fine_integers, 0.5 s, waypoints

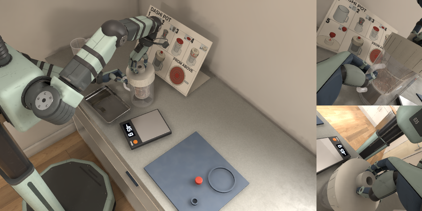R 518 -149 218, 2 -7 -100, -98 21 -3, 35, tips 12 16 104, 18 62 105, 3 64 106, -11 57 102. L 492 -70 103, 14 -98 -17, -99 -14 0, 0, tips 13 -37 103, 18 -42 105, 5 -38 102, -11 -45 101. Base. Camera -142 -815 1130, 47 40 -78, 65 -76 0
51763,-14908,21846,19568,-24219,1027,3471,1172,1583,10423,1752,6209,10520,285,6418,10555,-1103,5666,10231,49202,-6968,10337,14445,-12537,12269,0,1279,-3727,10258,1768,-4154,10511,481,-3845,10153,-1088,-4514,10061,0,0,0

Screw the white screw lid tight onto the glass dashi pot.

51823,-15134,21015,19770,-24467,169,1959,1713,6176,8023,1681,3327,9429,387,4568,9910,-1006,5249,10124,49187,-6945,10324,14475,-12550,12261,0,2030,-7433,7633,1480,-1299,8625,394,-3227,9738,-980,-3858,9716,-4,-1,0
